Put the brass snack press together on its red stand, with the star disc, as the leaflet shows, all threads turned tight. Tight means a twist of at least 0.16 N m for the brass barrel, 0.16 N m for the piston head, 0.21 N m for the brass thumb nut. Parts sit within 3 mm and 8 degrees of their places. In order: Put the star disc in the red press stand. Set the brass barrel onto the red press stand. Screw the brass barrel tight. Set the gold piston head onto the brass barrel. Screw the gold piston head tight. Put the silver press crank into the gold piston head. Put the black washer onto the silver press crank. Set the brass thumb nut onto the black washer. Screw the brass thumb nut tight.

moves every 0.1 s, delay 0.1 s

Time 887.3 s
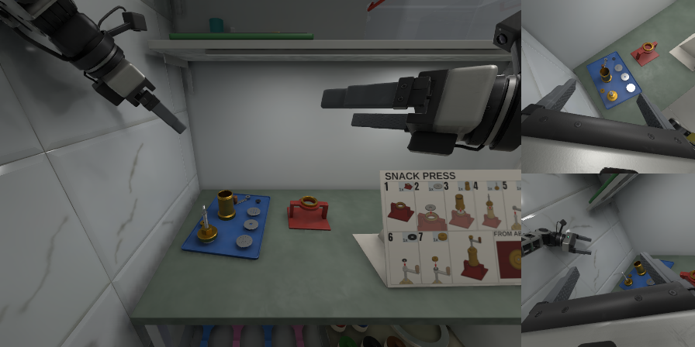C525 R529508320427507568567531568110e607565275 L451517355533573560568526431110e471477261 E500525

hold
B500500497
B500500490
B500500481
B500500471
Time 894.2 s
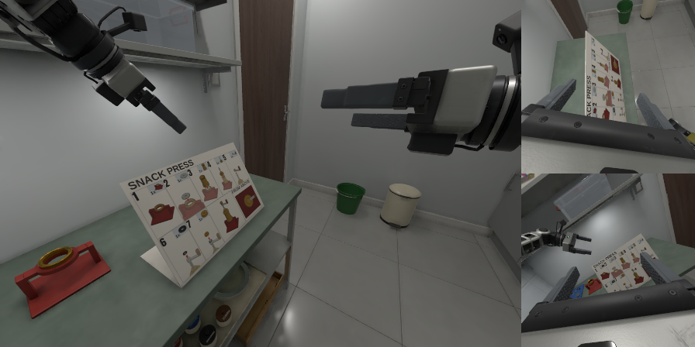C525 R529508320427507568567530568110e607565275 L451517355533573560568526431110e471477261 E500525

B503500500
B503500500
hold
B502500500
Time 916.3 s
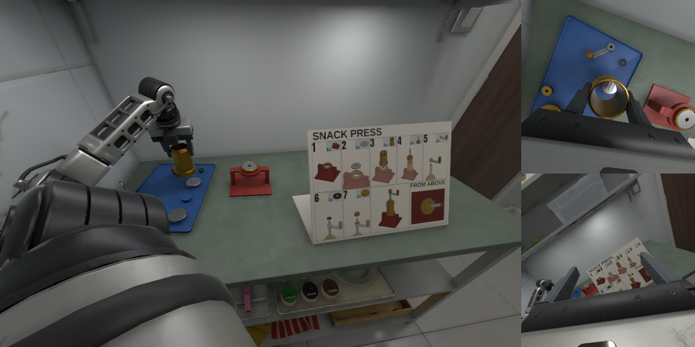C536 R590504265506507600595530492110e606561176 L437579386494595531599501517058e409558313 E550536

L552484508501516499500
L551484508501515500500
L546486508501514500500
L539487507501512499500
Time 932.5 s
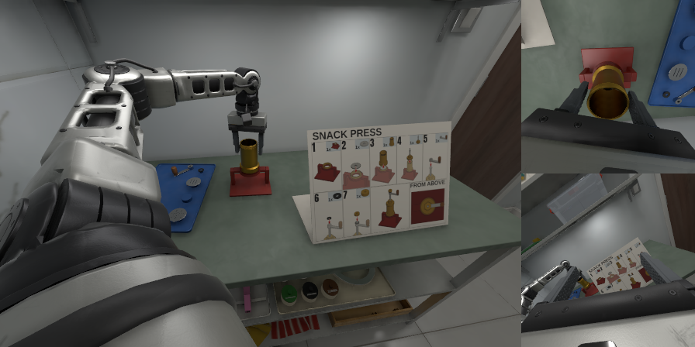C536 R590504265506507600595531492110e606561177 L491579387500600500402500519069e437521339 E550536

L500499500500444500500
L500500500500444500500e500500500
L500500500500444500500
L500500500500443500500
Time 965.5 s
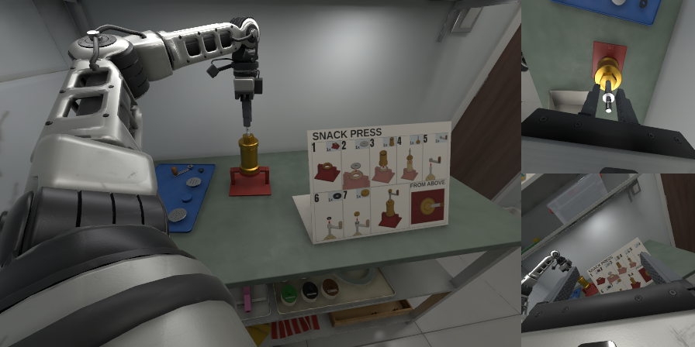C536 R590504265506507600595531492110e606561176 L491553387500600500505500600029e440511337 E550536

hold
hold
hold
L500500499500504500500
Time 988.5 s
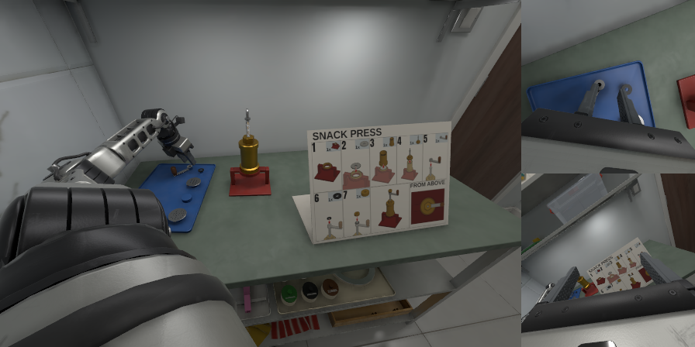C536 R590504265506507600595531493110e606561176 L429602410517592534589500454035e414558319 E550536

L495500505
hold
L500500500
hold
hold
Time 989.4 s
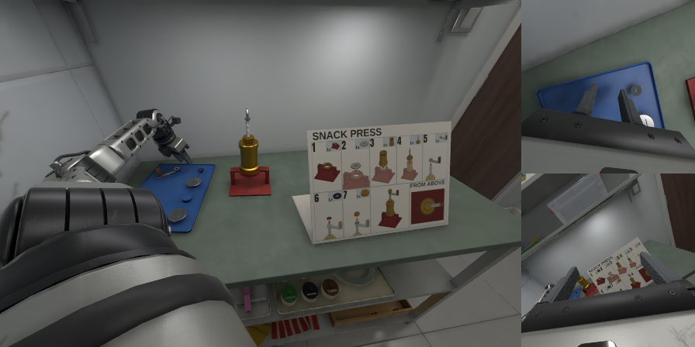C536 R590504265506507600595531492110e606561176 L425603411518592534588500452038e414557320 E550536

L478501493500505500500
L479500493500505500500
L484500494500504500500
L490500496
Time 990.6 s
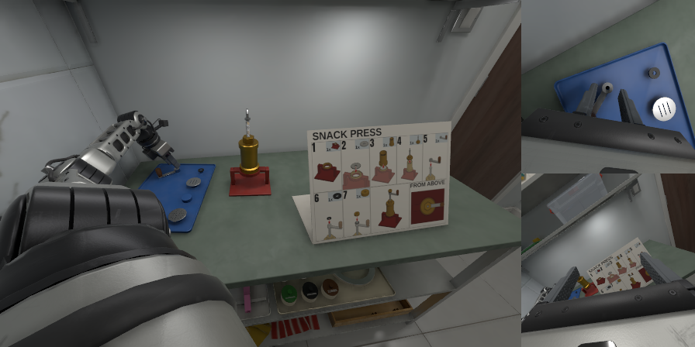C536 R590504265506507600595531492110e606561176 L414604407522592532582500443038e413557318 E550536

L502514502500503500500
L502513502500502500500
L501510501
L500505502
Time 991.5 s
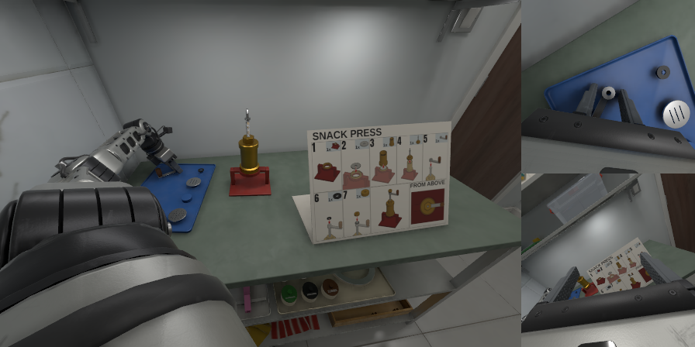C536 R590504265506507600595531492110e606561176 L415611409523592531580500440038e415557321 E550536

hold
hold
hold
L500500500500500500493
L500500500500500500504
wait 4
L500497499
L500493499
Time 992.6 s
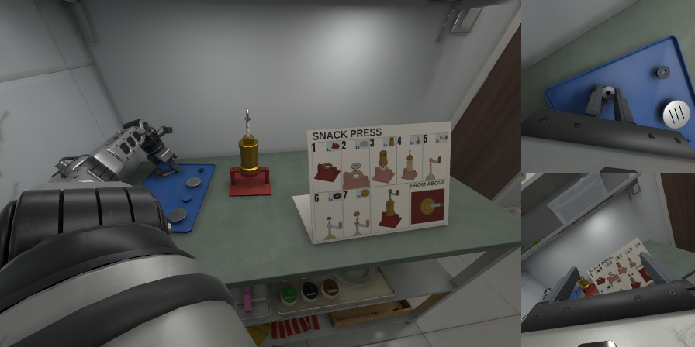C536 R590504265506507600595531492110e606561176 L415611409523592530580500440021e415557321 E550536

L502485499
L505478498500499500500
L513471493499496501500
L521468488499492501500
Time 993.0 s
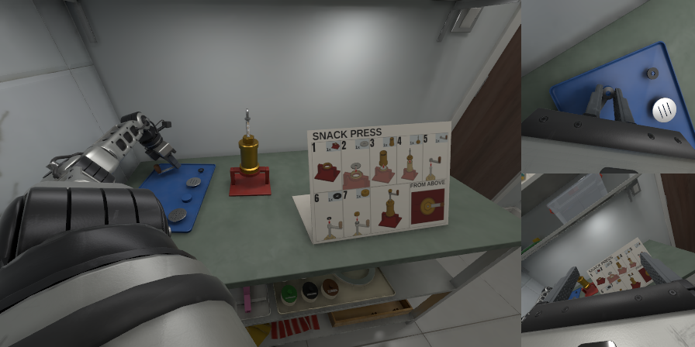C536 R590504265506507600595531492110e606561176 L416604408523592531581500441020e414556320 E550536

L531468484499489501500
L538470480498486500500
L542471478498485500500
L543471477498485500500
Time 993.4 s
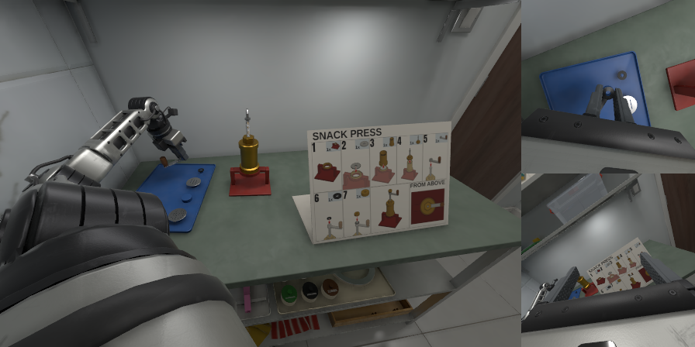C536 R590504265506507600595531492110e606561176 L430590400516593533590500456020e410558314 E550536

L543471477498485500500
L543470477499484500500
L543470477499484500500
L544471477499485500500
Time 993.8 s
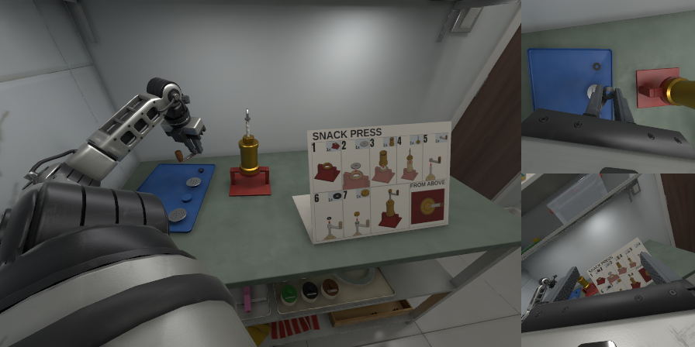C536 R590504265506507600595530492110e606561176 L448578390507594535598501478020e410557315 E550536

L544471477500485500500
L543470477500485500500
L543470477500485500500
L543470477500484500500
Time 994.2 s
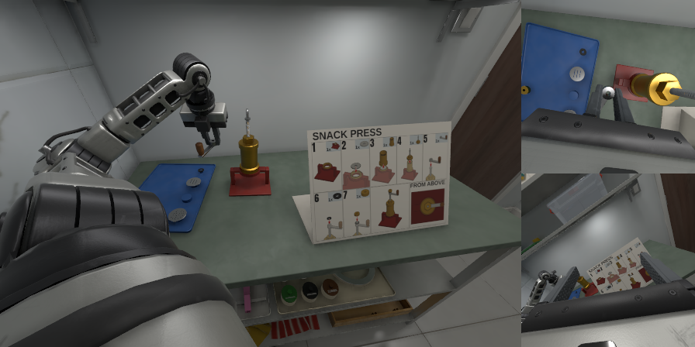C536 R590504265506507600595530492110e606561176 L466565380499593536600501501020e414549323 E550536

L543470479501484500500
L541471481501483499500
L537473487501480499500
L532475495500476499500
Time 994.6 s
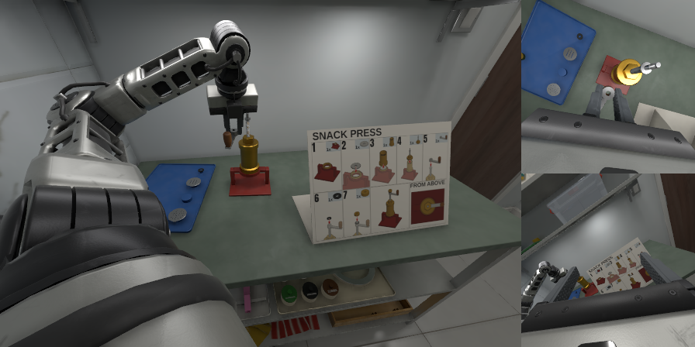C536 R590504265506507600595530492110e606561176 L484553372490593536597500525020e423531332 E550536

L527478505499472499500
L523480512499469499500e540454505
L519482514500469500500e539456500
L516483513502473501500e536462496
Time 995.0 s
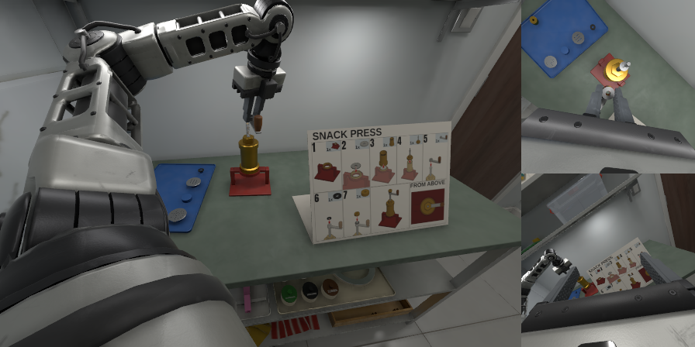C536 R590504265506507600595531492110e606561176 L495544374476593528577501563020e439510337 E550536

L511488510502481500500e528471494
L506492507501488500500e518481494
L503496503500494500500
hold
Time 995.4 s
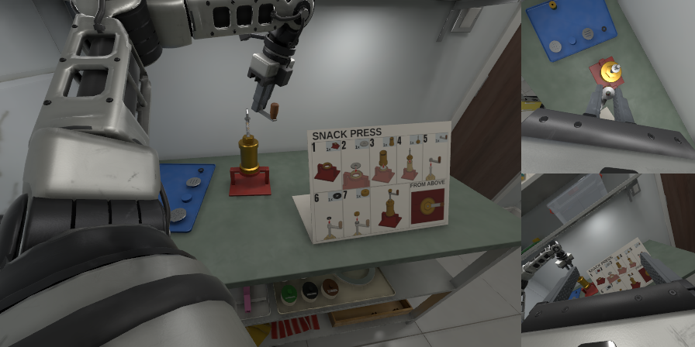C536 R590504265506507600595530492110e606561176 L499539378469592522559500581020e451497334 E550536

hold
hold
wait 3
L497500503500499499500
L493500506499499498500e496498498
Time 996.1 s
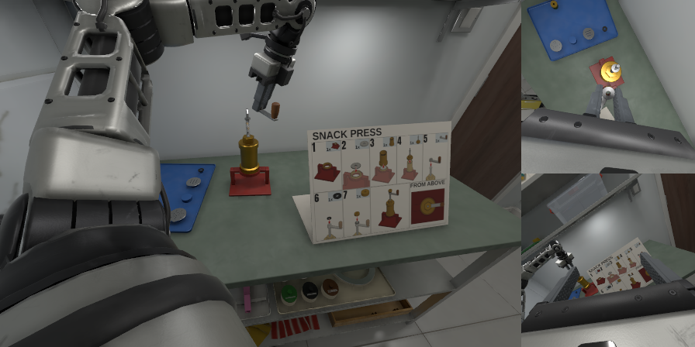C536 R590504265506507600595531492110e606561176 L499539378469592522558500581020e452497334 E550536

L488500511498498497500e494497497
L486499515497497495500e494497497
L485501517497496495500e495499498
L486501515498496496500e496501499
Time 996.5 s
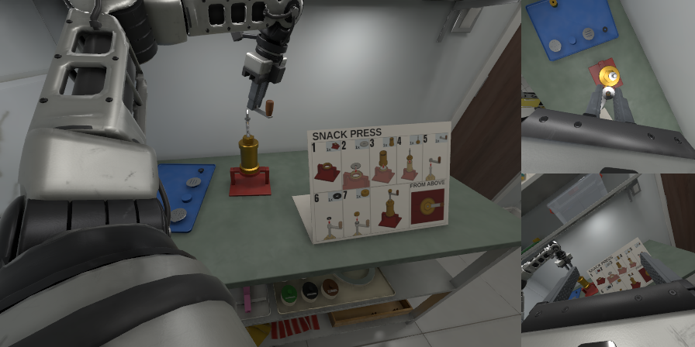C536 R590504265506507600595531493110e606561176 L495539382472594519556500583020e450496333 E550536

L490501510499498497500
L495501505499499498500
hold
hold
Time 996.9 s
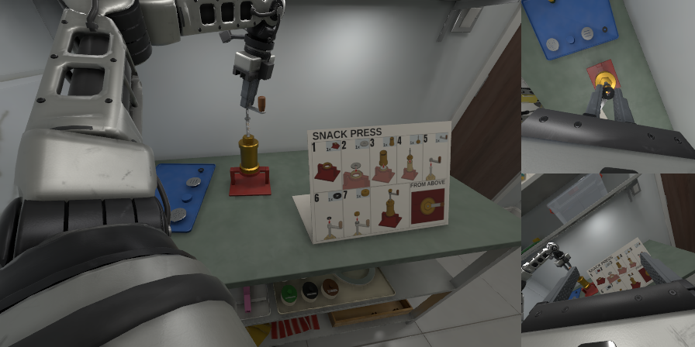C536 R590504265506507600595530493110e606561176 L491539387476596515552499585020e448497333 E550536

hold
L500500500
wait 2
L500501500
L500503500
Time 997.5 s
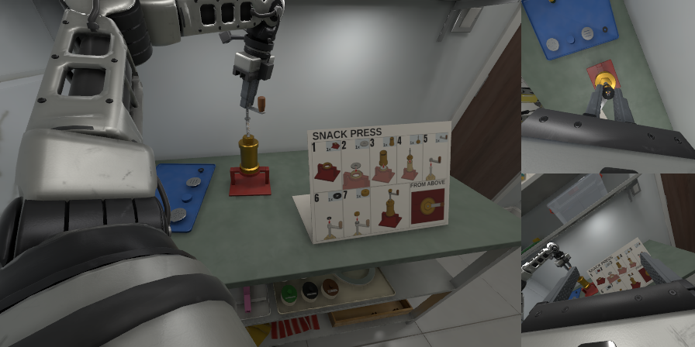C536 R590504265506507600595531492110e606561176 L491540387476596515552499585020e448497333 E550536

L500504500
L500505500
L500505500
L500505500
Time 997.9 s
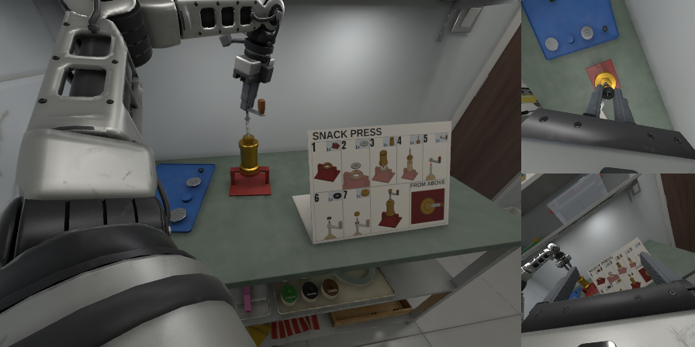C536 R590504265506507600595531492110e606561176 L491542387476596515552499585020e448497334 E550536

L500504500
hold
hold
hold
L500500500500496500500
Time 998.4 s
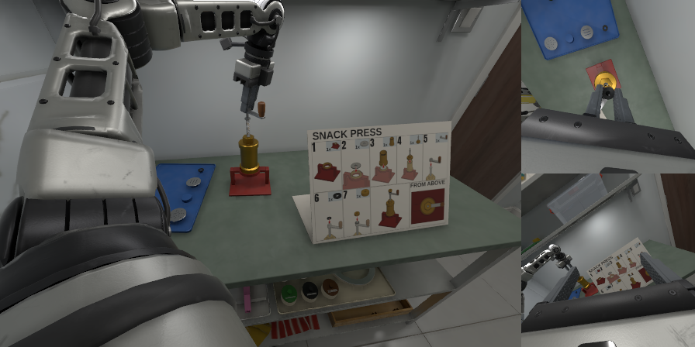C536 R590504265506507600595531492110e606561176 L491543387476596515552499585020e448498334 E550536

L500501500500491500500
L500502500499486500500
L500503500499482500500
L500503499500480500500
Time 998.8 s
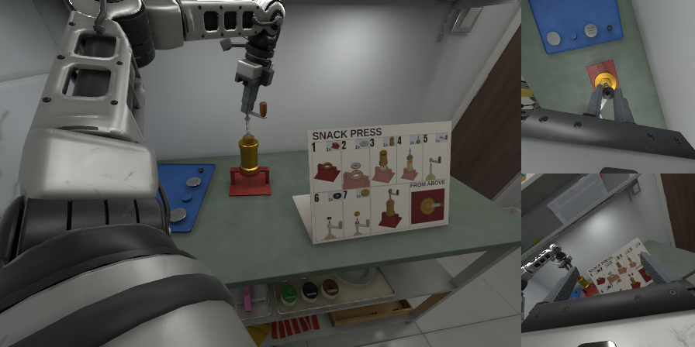C536 R590504265506507600595531492110e606561176 L491544387475596512542500591020e450497334 E550536

L500503499500480500500
L500503500500481500500
L500504500500481500500
L500503500500480500500
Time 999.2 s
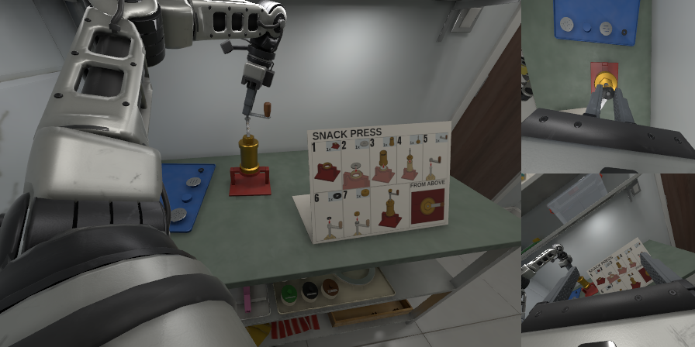C536 R590504265506507600595531492110e606561176 L491545387472596504513500599020e454497335 E550536

L500503500500480500500e507504504
L500504500500481500500
L500504500500481500500
L500502500501484500500
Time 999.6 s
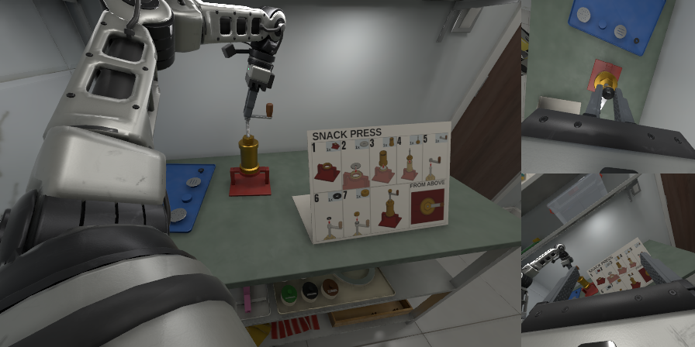C536 R590504265506507600595531492110e606561176 L491547387472596495484500599020e457498336 E550536

L500502500501489500500
L500501500500494500500
hold
hold
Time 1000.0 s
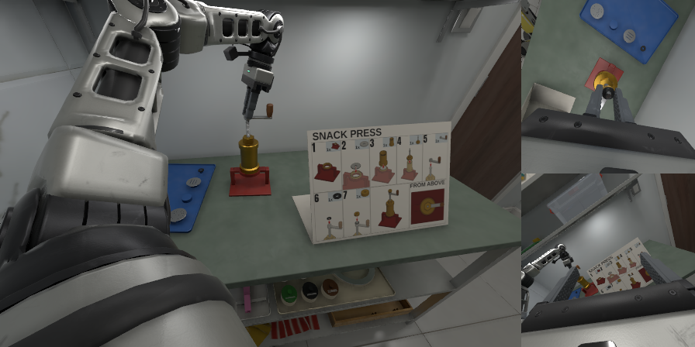C536 R590504265506507600595530492110e606561176 L491548387473596491466500594020e459499337 E550536

L500500500500501500520
hold
hold
hold
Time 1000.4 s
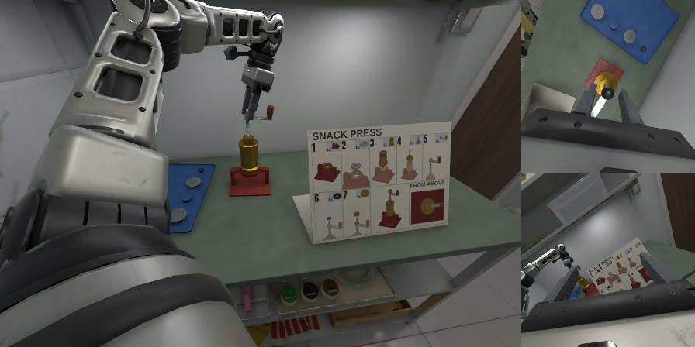C536 R590504265506507600595531492110e606561176 L491548387473596491467500594040e459499337 E550536

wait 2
L497499499
L492497497
L485495496e487494494
L479495495500502499500e482490491
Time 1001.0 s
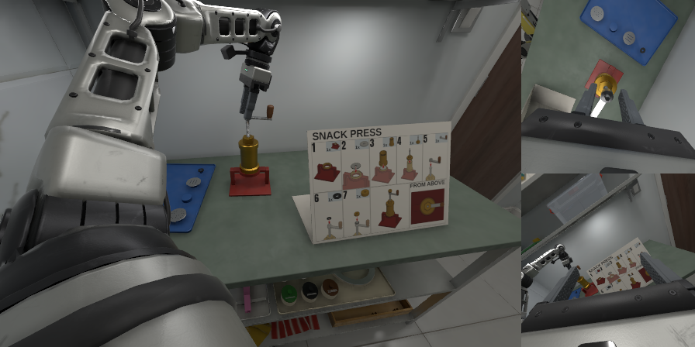C536 R590504265506507600595531493110e606561176 L488547386473596491467500594040e457498336 E550536

L473500497500509498500e474494490
L469509501500517498500
L468523507501527497500
L468534512501536496500
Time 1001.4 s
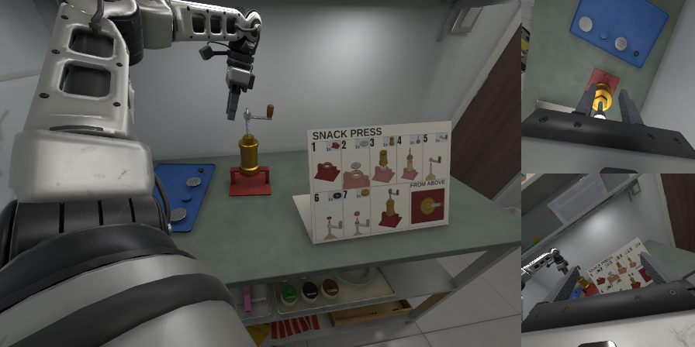C536 R590504265506507600595531493110e606561177 L476548386475597496484500599040e447496333 E550536

L468541515502542497500
L469543517502543498500
L475538515503538500500
L479532512503533501500e476528493
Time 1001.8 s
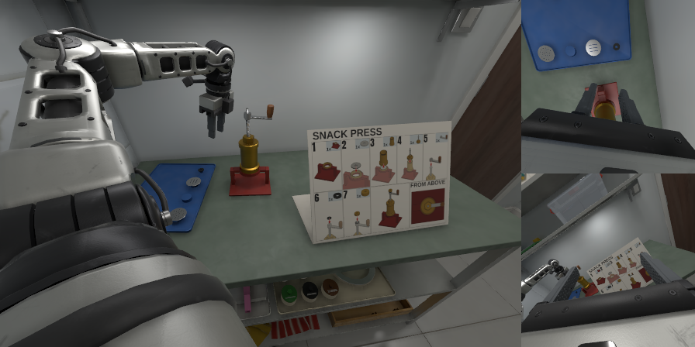C536 R590504265505507600595531493110e606561176 L463566392482598512543497590040e428511331 E550536

L481529511503531502500e483508490
L476534513504535504500e487491487
L471541516506539506500
L469542515506537506500
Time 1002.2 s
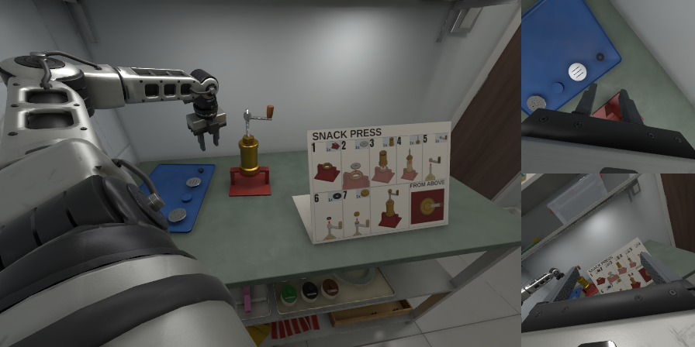C536 R590504265506507600595531493110e606561176 L454580398487596525582496558040e420517327 E550536

L472541513505531506500
L476536511503520504500
L482531509502511503500
L488521506
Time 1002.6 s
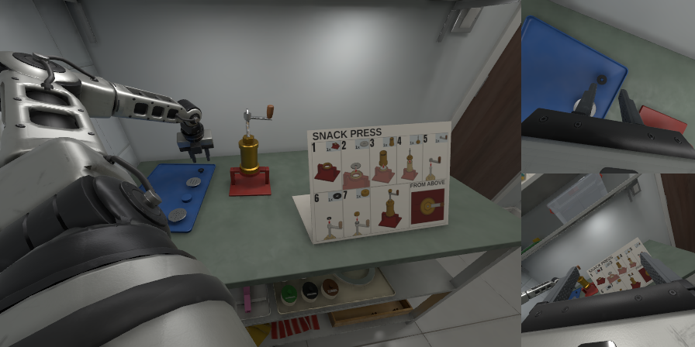C536 R590504265506507600595531493110e606561176 L443597404493593535598499522040e417516325 E550536

L493514503
L496506501500500500500
hold
hold
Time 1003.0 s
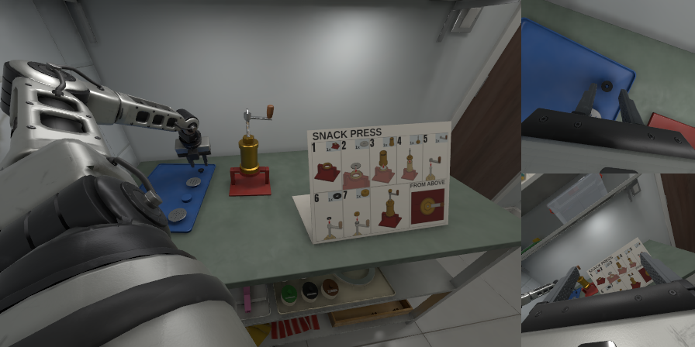C536 R590504265506507600595531492110e606561176 L440602405493593536598500519040e418519326 E550536

hold
L500502501
L500506502
L499511502
L499514502
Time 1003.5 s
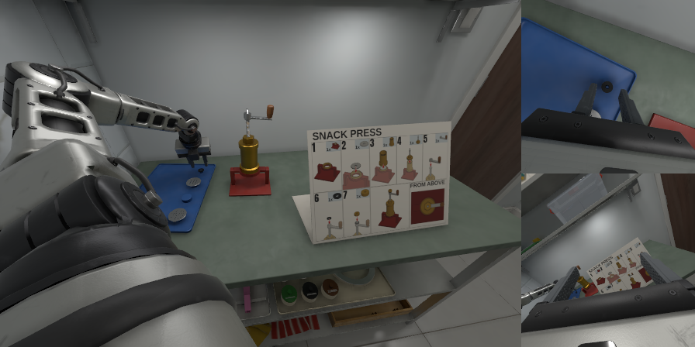C536 R590504265506507600595531492110e606561176 L440603405493593536598500519040e418520327 E550536

L499514502
L500513503
L500509502
L500505501
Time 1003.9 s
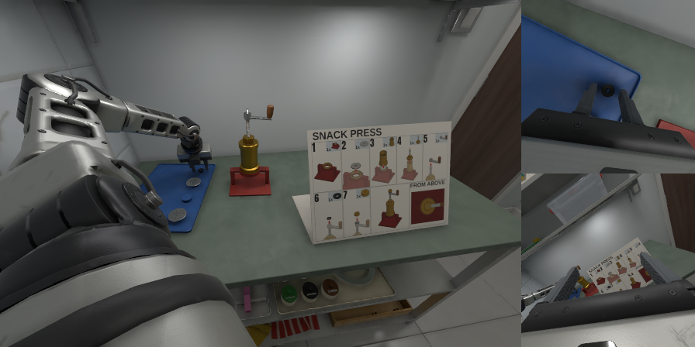C536 R590504265506507600595531492110e606561176 L440609406493593536598500519040e419524328 E550536

L499502501501500500500
hold
hold
L500499500500500500477
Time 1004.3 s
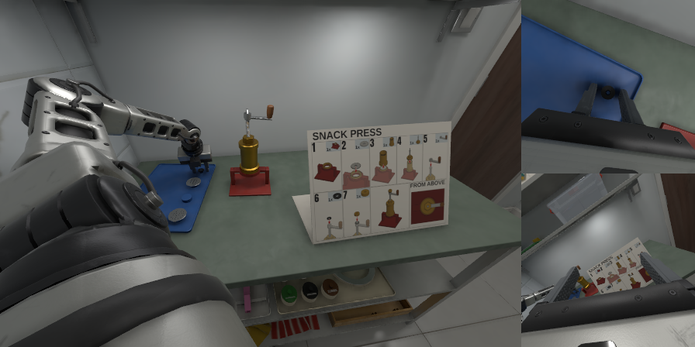C536 R590504265506507600595531492110e606561176 L440611407493593536598500519040e419525328 E550536

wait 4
L500500500500500500494
hold
hold
L500498500
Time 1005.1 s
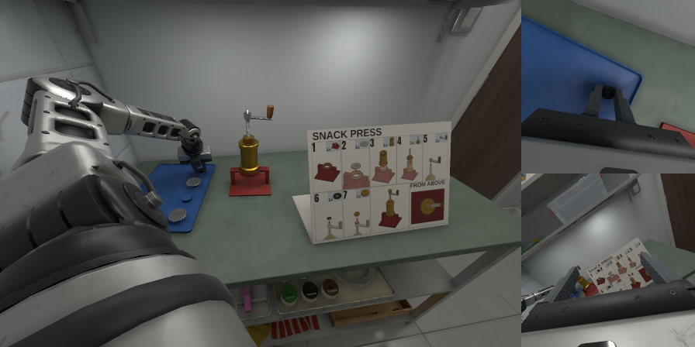C536 R590504265506507600595531492110e606561176 L440610406493593536598500519022e419525328 E550536

L500495500
L501487499500501500500
L503480498
L508473495500502500500
